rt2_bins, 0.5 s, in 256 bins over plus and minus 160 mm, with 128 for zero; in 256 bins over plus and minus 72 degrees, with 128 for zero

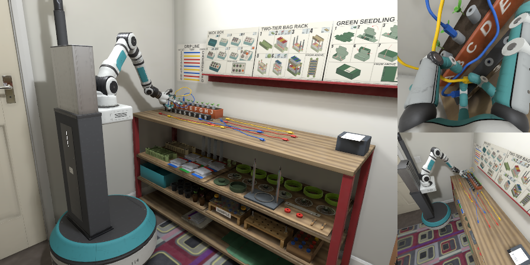R 733 187 844, 84 -18 -51, -45 28 -85, 20, tips 0 -18 133, 111 -36 131, 10 12 130, -12 16 134, -109 -36 133. Base. Camera -622 -1312 1173, 71 65 -27, 68 -74 2

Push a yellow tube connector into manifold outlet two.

0 130 126 126 128 128 128 222 128 128 128 128 128 128 128 130 129 129 127 127 128 128 128 128 128 128
